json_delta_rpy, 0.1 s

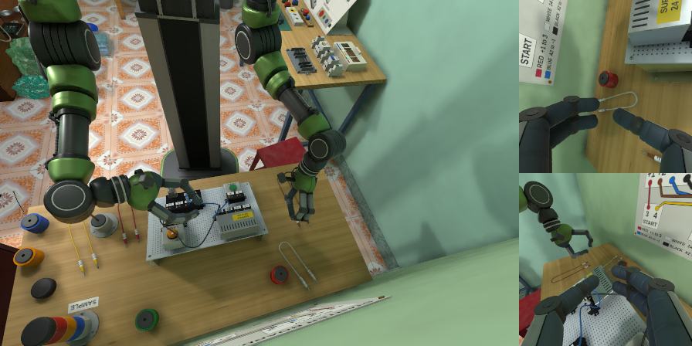R 505 56 247, 24 91 -35, 96 -26 -1, 16, tips 0 -17 146, 12 16 147, -12 16 146. L 510 330 142, 76 -21 -61, -65 -17 -74, 16, tips 0 17 129, 12 -16 131, -12 -16 131. Base. Camera 733 119 801, -49 16 -86, 9 99 13

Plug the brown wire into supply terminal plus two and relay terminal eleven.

{"right": {"grip": 0.13}, "left": {"position": {"x": -2.2, "y": 4.6, "z": -5.9}, "rotation": {"roll": 3.2, "pitch": 0.9, "yaw": -2.2}, "grip": 0.13}}
